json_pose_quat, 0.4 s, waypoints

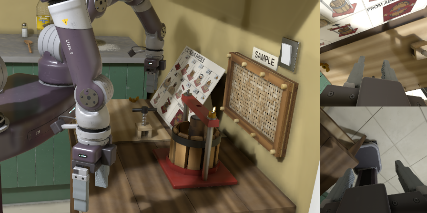R 311 -158 143, 0 0 -100, 0 -100 0, 94. L 208 648 142, 0 -1 -100, 2 -100 1, 40. Base. Camera 630 -905 624, -23 92 -33, 96 26 7
{"right": {"position": [0.311, -0.158, 0.143], "rotation": [0.000, 1.000, 0.000, -0.001], "gripper": 0.094}, "left": {"position": [0.208, 0.648, 0.142], "rotation": [0.006, 1.000, 0.010, 0.002], "gripper": 0.040}, "base": [0.000, 0.000, 0.000]}

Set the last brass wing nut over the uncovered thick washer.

{"right": {"rotation": [0.001, 1.000, 0.000, -0.001]}, "left": {"position": [0.153, 0.726, 0.104], "rotation": [-0.002, 0.981, 0.195, -0.001]}}
